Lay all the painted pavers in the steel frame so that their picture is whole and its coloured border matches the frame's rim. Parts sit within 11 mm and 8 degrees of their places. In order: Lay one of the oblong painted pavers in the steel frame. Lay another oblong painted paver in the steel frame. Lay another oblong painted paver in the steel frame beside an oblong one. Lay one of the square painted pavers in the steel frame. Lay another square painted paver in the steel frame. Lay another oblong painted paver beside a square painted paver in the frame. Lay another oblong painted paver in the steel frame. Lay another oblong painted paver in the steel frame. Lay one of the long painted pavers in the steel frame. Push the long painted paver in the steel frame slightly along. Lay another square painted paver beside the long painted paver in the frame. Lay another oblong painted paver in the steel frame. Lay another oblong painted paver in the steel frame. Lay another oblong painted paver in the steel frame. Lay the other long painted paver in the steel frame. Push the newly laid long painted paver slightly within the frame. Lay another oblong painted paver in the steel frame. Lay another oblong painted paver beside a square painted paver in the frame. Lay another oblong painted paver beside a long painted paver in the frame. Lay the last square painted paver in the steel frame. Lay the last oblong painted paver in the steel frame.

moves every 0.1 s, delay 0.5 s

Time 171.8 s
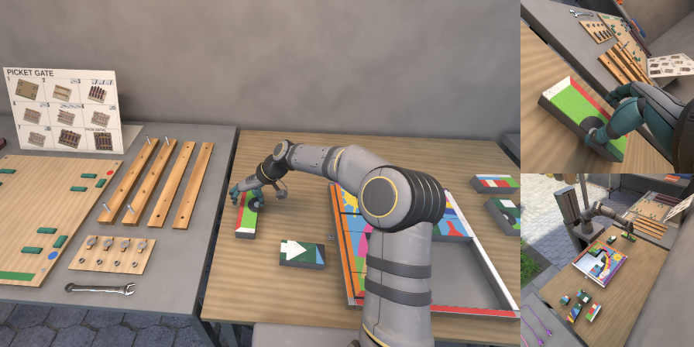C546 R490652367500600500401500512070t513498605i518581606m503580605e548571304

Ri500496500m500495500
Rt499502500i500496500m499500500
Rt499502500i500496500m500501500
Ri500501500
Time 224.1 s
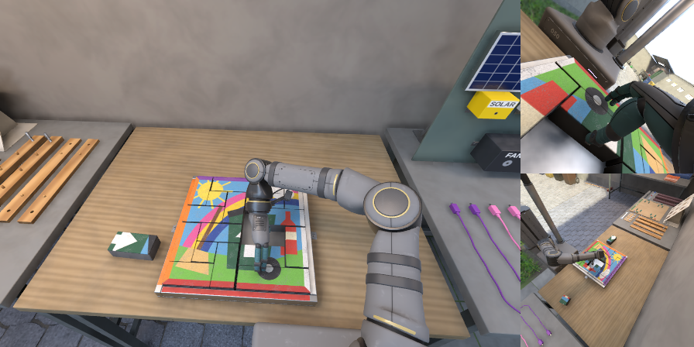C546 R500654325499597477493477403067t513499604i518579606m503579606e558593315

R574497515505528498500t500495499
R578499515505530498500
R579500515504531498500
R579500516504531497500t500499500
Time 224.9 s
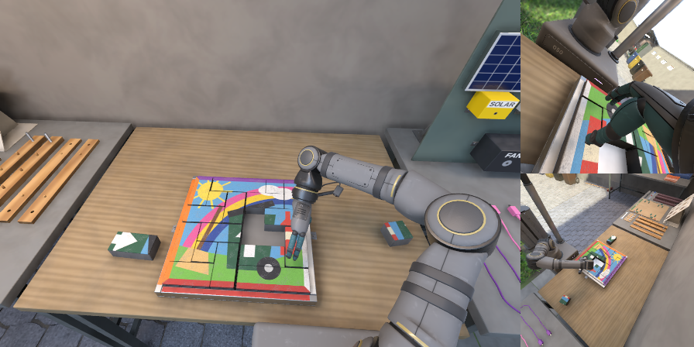C546 R526647331493599485459484410069t513499604i518581606m503581605e578585300

R578500516503531495500e513507483
R576500516502531495500
R574500516502530495500
R565501514502526495500
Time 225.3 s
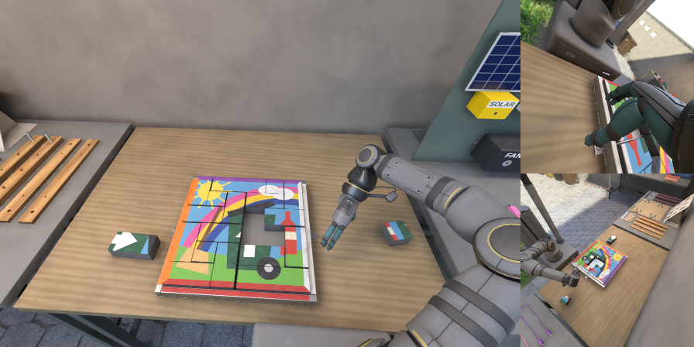C546 R552647336492599492430489430070t513498604i518581606m503581605e588583287

R551505511501520496500
R533509507501513497500
R517512504
R507511502
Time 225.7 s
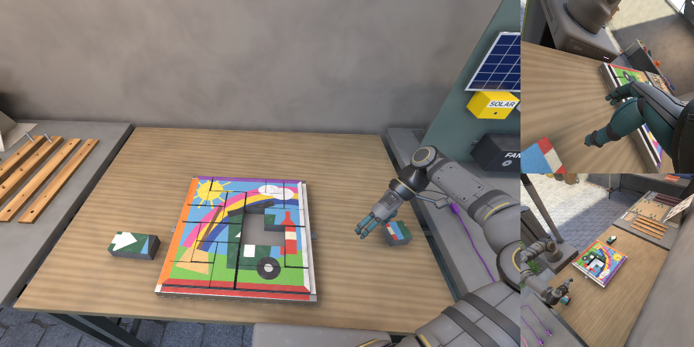C546 R578647341495600498409495458070t513498604i518581606m503581605e593585281

hold
hold
hold
hold
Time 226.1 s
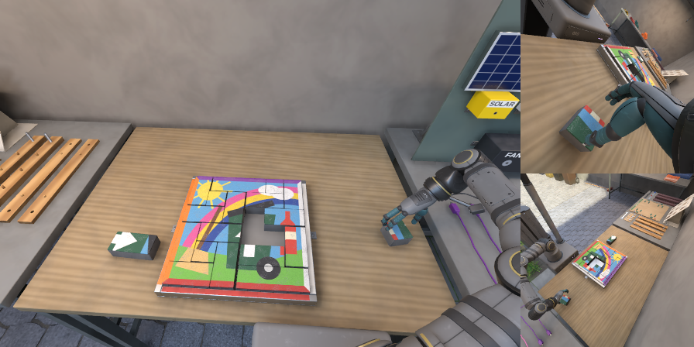C546 R597648345499600500401499483070t513498604i518581606m503581605e595589281

hold
hold
hold
hold
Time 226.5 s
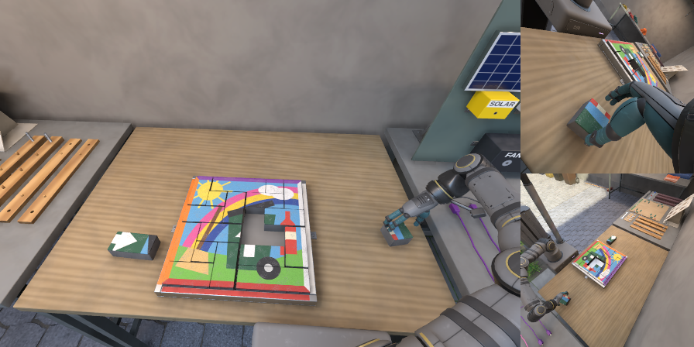C546 R599651345500600500401500485070t513498604i518581606m503581605e595591281

hold
R499500501
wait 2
R499504501
R499509501499501500500
R498517501
R499521501t500503500i500498500m500498500
R499521501t500505500i500496500m500495500
R499517501t500505500
R500510501t500505500i500496500m500495500
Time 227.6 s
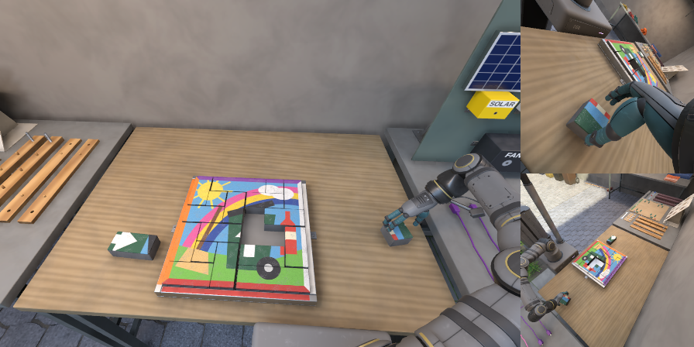C546 R599651345500600500401500485070t513498604i518581606m503581605e595591281

R500505500t500505500i500496500m500495500
Rt500505500m500495500
Rt500499500i500496500m500495500
Rt500499500i500496500m500500499
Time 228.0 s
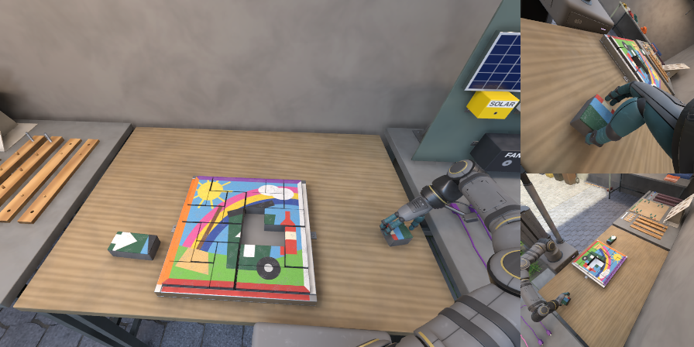C546 R598657346500600499401500486068t513499605i518579606m503580605e596593282

Ri500501500m500501500
Rt500511500i500497500m500497500
Rt501519499i500490500m500493500
Rt501526497i500485499m500491499
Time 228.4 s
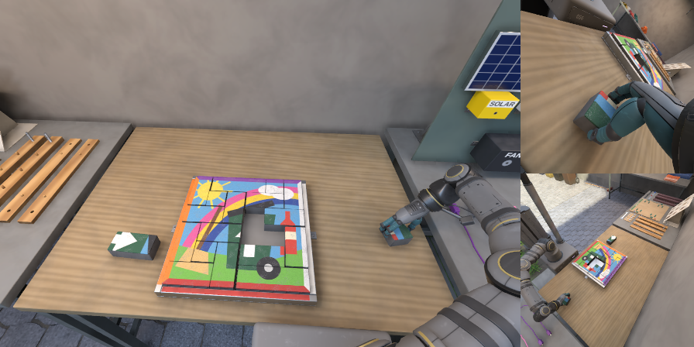C546 R598660346500600499401500486056t513505604i518574606m503573606e596595283

R499499500t502524497m500491498
R499494501500501500500t502525496i499485498m500490498
R497487502500503500500
R491476506500509500500
R483468511500517500500
R473464516500527500500
R466465521500536500500e494469479
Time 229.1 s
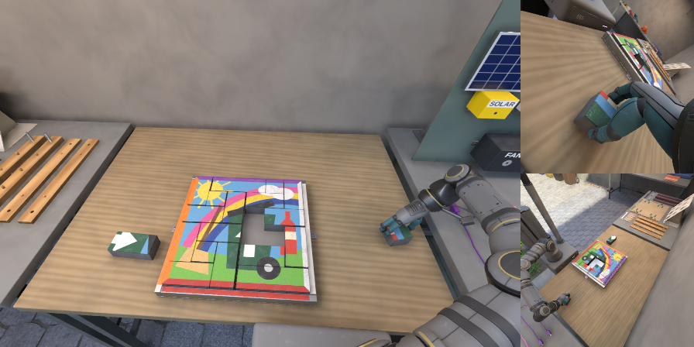C546 R598660346500600499401500486053t513506605i518572606m503572606e596595283

R461474522500541500500e492467477
R460483523500543501500t500524497
R459492522501544501500
R459496520501544501500
